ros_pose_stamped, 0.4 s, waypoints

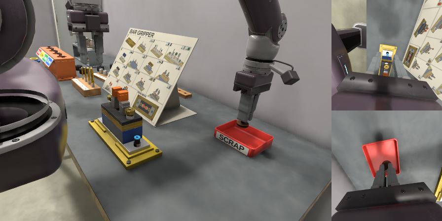R 574 -186 86, 0 0 -100, -100 -1 0, 11. L 281 151 197, 0 0 -100, 100 0 0, 34. Base. Camera 90 -442 317, 57 71 -42, 80 -60 6
right_pose: {position: {x: 0.5741, y: -0.1862, z: 0.0859}, orientation: {x: 0.710, y: -0.704, z: -0.001, w: 0.001}}
right_gripper: {position: 0.0107}
left_pose: {position: {x: 0.2807, y: 0.1507, z: 0.1967}, orientation: {x: -0.709, y: -0.706, z: -0.002, w: 0.001}}
left_gripper: {position: 0.0340}
base: {forward: 0.0000, left: 0.0000, turn_left: 0.000}

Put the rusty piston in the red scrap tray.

right_pose: {position: {x: 0.5812, y: -0.1867, z: 0.0800}, orientation: {x: 0.710, y: -0.704, z: 0.002, w: -0.002}}
right_gripper: {position: 0.0000}
left_pose: {position: {x: 0.2803, y: 0.1508, z: 0.1967}, orientation: {x: -0.709, y: -0.705, z: -0.001, w: 0.001}}
